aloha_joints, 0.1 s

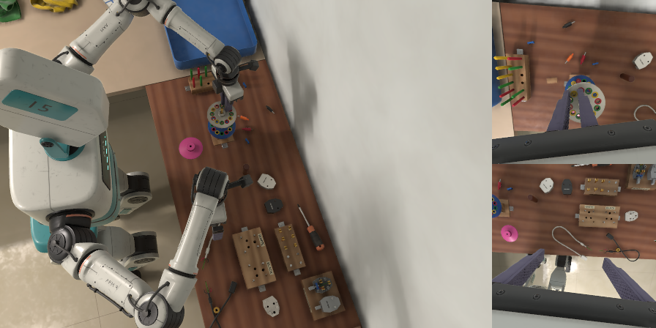R joints 119 45 -92 104 -65 102 -119, 410 -200 311, 0 0 -100, 0 -100 0, 128. L joints 118 32 -123 86 -64 75 61, 520 196 178, 0 -2 -100, 30 -95 2, 17. Torso joints 292. Base. Camera 366 -513 1514, 12 34 -93, 98 -19 6
[2.060, 0.554, -2.151, 1.499, -1.114, 1.307, 1.067, 0.13, 2.079, 0.788, -1.613, 1.818, -1.139, 1.787, -2.072, 1.00, 0.292, 0.000, 0.000, 0.000]

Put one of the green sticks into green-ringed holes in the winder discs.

[2.075, 0.552, -2.145, 1.488, -1.109, 1.333, 1.052, 0.13, 2.079, 0.789, -1.612, 1.818, -1.139, 1.787, -2.072, 1.00, 0.292, 0.000, 0.000, 0.000]
